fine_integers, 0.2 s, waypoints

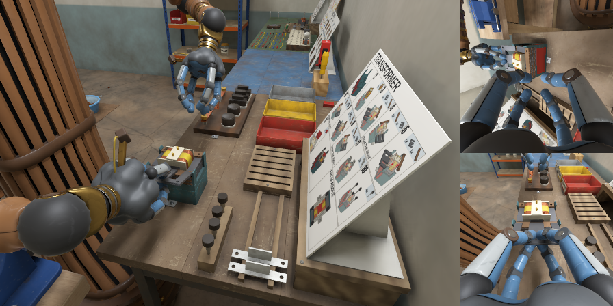R 470 -171 128, -8 88 -47, 73 -27 -63, 7, tips 0 -13 178, 13 0 177, -2 14 178, -14 1 178. L 448 102 186, 6 -71 -70, -74 44 -50, 35, tips 0 28 179, 27 0 179, 0 -28 179, -28 0 178. Base. Camera 788 -573 542, -27 77 -58, 95 32 0
47041,-17137,12750,-18893,-8789,-4301,734,0,-1303,17830,1290,-43,17679,-151,1391,17836,-1439,107,17818,44752,10208,18592,11219,-24315,10464,3549,0,2752,17873,2691,-18,17851,-5,-2757,17861,-2763,6,17838,0,0,0

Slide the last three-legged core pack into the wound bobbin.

47089,-17563,11192,-19053,-8819,-4241,0,-200,-437,17350,522,641,17216,545,123,17094,-339,-693,17218,44809,10208,18567,11240,-24260,10524,3604,0,2731,17876,2769,12,17885,19,-2763,17860,-2735,-7,17874,20,3,1
